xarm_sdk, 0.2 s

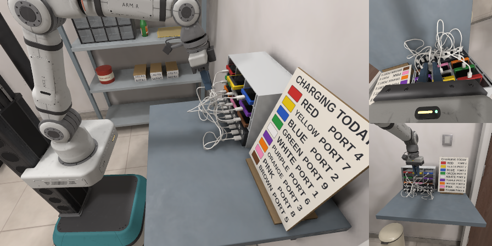R 622 -7 188, 28 -3 -96, 13 99 0, 11. Camera 559 -555 508, -3 75 -66, 100 0 -5
arm.set_servo_cartesian([621.7, -6.7, 188.0, 179.9, 16.2, 172.6])
arm.set_gripper_position(84)

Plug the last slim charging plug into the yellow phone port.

arm.set_servo_cartesian([649.0, 12.2, 189.7, 180.2, 16.6, 185.7])
arm.set_gripper_position(0)
